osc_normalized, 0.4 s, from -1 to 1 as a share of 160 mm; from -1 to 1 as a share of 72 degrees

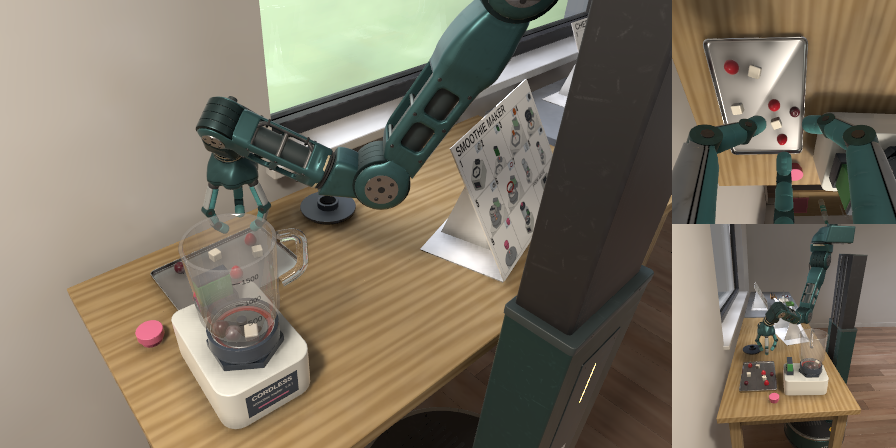R 420 265 156, -1 2 -100, -84 55 2, 46, tips 0 -31 153, 27 16 152, -27 16 152. Base. Camera -329 646 742, 62 -51 -59, -65 -76 -2

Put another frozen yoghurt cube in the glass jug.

[0.254, -0.279, -0.493, -0.015, 0.004, -0.355, 0.37, 0.000, 0.000, 0.000, 0.000, 0.000, 0.000, 0.000, 0.000, 0.000, 0.000, 0.000, 0.000]
